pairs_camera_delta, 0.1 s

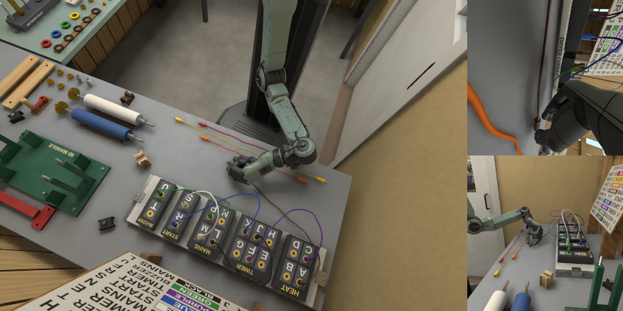R 0 34 891, -73 -25 64, -56 76 -34, 12, tips 19 34 149, 20 78 150, 8 52 89, -13 49 80. Base. Camera 852, 2 -41 -91

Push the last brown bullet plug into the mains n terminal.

position x=-2 y=+3 z=+9 rotation rx=-0.1 ry=+0.0 rz=-0.1 thumb thumb_x=+0 thumb_y=+0 thumb_z=+0 index index_x=+0 index_y=+0 index_z=+0 middle middle_x=+0 middle_y=+0 middle_z=+0 ring ring_x=+0 ring_y=+0 ring_z=+0 | base forward=+0 left=+0 turn_left=+0.0
